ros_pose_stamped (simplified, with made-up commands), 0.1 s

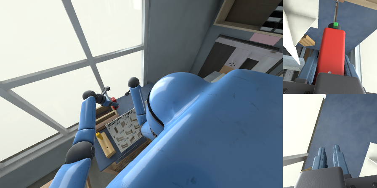R 467 -538 1171, 34 -47 -81, -94 -16 -30, 17. L 519 -331 1149, -18 -59 -79, 96 -28 0, 46. Base. Head -55 47. Camera 72 -64 1761, 39 -56 -73, -82 -57 0
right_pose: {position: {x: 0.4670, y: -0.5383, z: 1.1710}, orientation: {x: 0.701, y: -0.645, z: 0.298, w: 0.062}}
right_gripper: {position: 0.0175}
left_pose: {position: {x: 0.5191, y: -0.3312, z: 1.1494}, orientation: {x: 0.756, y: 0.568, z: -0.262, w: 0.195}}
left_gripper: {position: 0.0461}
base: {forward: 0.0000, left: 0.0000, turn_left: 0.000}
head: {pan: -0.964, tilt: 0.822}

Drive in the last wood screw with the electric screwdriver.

right_pose: {position: {x: 0.4691, y: -0.5395, z: 1.1696}, orientation: {x: 0.701, y: -0.645, z: 0.297, w: 0.062}}
left_pose: {position: {x: 0.5206, y: -0.3316, z: 1.1371}, orientation: {x: 0.758, y: 0.565, z: -0.258, w: 0.196}}
left_gripper: {position: 0.0363}
base: {forward: 0.0001, left: 0.0001, turn_left: 0.000}
head: {pan: -0.962, tilt: 0.822}
